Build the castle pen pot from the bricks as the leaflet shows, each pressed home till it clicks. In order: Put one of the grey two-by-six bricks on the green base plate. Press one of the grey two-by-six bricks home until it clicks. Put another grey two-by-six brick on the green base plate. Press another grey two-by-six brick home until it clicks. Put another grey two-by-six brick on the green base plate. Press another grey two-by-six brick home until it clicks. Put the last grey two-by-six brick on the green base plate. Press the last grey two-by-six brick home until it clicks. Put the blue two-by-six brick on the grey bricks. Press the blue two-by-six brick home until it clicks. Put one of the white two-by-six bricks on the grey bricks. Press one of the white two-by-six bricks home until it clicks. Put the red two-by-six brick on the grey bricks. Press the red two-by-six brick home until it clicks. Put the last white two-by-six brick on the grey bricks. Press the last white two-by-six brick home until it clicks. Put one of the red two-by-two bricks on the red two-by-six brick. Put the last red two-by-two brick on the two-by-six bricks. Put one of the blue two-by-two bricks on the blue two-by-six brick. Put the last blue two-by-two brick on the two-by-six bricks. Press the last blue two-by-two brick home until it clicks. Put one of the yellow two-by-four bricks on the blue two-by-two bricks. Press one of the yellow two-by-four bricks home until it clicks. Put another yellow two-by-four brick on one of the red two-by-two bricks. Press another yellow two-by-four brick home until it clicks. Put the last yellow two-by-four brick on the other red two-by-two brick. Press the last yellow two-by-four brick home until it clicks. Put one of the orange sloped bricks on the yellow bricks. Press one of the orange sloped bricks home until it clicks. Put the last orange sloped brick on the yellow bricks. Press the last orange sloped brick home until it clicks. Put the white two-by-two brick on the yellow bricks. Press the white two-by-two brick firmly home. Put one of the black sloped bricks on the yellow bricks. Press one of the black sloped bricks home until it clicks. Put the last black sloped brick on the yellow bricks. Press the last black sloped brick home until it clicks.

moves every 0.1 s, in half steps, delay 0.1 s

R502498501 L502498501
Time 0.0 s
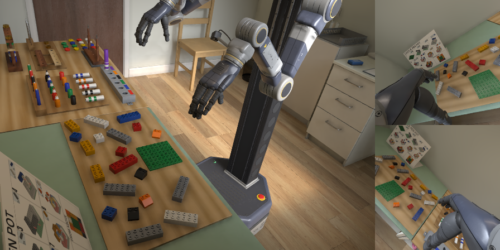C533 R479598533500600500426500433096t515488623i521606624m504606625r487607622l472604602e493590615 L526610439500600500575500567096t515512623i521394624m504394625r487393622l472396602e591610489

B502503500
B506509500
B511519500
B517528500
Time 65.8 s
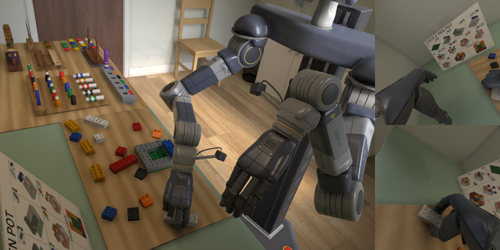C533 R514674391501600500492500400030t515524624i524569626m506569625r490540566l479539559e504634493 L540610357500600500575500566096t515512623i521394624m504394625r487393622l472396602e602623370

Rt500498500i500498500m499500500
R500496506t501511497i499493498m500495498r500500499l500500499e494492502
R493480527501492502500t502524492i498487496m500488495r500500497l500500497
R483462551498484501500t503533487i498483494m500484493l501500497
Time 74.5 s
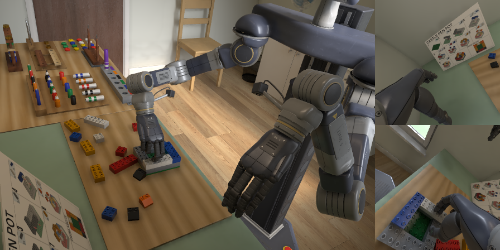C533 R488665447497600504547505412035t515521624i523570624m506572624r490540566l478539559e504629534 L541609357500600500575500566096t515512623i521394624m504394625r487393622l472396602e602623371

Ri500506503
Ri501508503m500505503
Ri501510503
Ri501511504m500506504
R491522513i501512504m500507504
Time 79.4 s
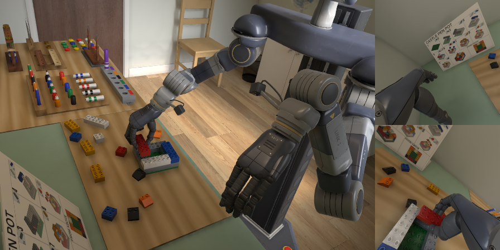C533 R478660453500600500409500458026t515525624i524566626m506566625r490542556l478542551e513639536 L540610357500600500575500566096t515512623i521394624m504394625r487393622l472396602e602623371

hold
R500504506498500499500
R496510509495500497500
R498518507496500499500
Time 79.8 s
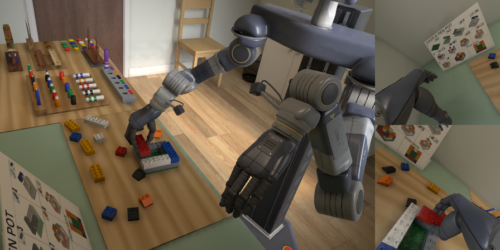C533 R477661454501600499409500459026t515525624i524566626m506566625r490542556l478542551e515640538 L540610357500600500575500566096t515512623i521394624m504394625r487393622l472396602e602623371

R501524502
R504524499
R506520498
R503512497
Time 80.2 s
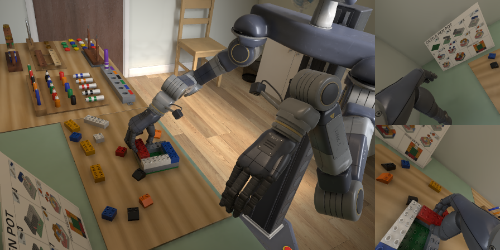C533 R478667454501600498409500459026t515525624i524566626m506566625r490542556l478542551e519642538 L540610357500600500575500566096t515512623i521394624m504394625r487393622l472396602e602623371

R499502498
R498500501
R499500502
R502500506
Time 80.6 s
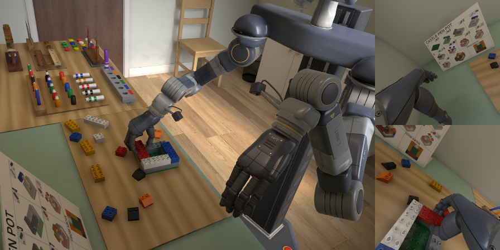C533 R477667454501600498409500458026t515525624i524566626m506566625r490542556l478542551e519642538 L540610357500600500575500566096t515512623i521394624m504394625r487393622l472396602e602623371

R504500505
R504502501
R506504498t501521494r500501500
hold
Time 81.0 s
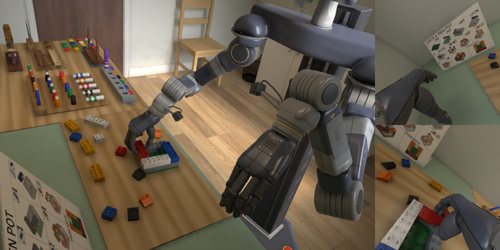C533 R477667454500600498409499459026t515525624i524566626m506566625r490542556l478542551e519643539 L540610357500600500575500566096t515512623i521394624m504394625r487393622l472396602e602623371

hold
R504504499t501511498i499494499m500495499
Rt501500500i500499500m500499500r500499500
Rt500498500i500501500m500501500
Rt500497500i500503500m500503500
Rt500497500i500504500m500504500
Rt500496500i500506500m500505500r500499502l500499501
